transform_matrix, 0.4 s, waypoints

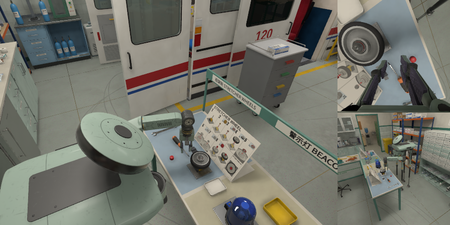R 551 246 143, 0 0 -100, -87 49 0, 34. Base. Camera 90 -476 1102, 34 71 -62, 90 -44 -1
matrix: -0.491 -0.871 0.002 0.551 -0.871 0.491 0.000 0.246 -0.001 -0.002 -1.000 0.143; gripper: 0.034
base: 0.000 0.000 0.000

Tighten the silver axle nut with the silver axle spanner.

matrix: 0.114 -0.993 0.002 0.533 -0.993 -0.114 0.000 0.287 0.000 -0.002 -1.000 0.132
